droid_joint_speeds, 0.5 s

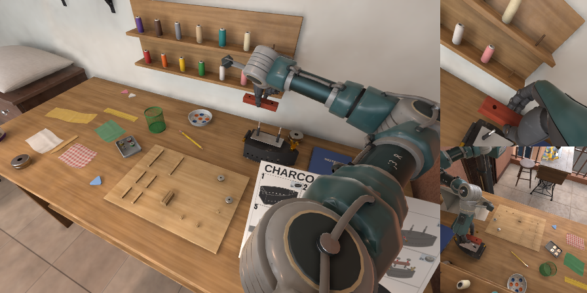R joints 98 114 -93 106 43 -83 82, 288 -683 263, 7 -15 -99, 4 -99 15, 21, tips 15 28 124, 24 63 126, 6 64 125, -10 42 56, -22 42 51. Torso joints 733. Base. Head -60 45. Camera 91 -77 657, 36 -61 -71, -86 -51 0

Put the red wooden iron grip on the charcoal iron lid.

[-0.01, 0.05, -0.18, -0.30, 0.21, 0.22, -0.26, 0.94, 0.000, 0.000, 0.000, 0.000, 0.000, 0.000, 0.000, 0.000, 0.000, 0.000, 0.000, 0.000, 0.000, 0.000, 0.000, 0.006, 0.000, 0.000, 0.000, 0.00, 0.00]
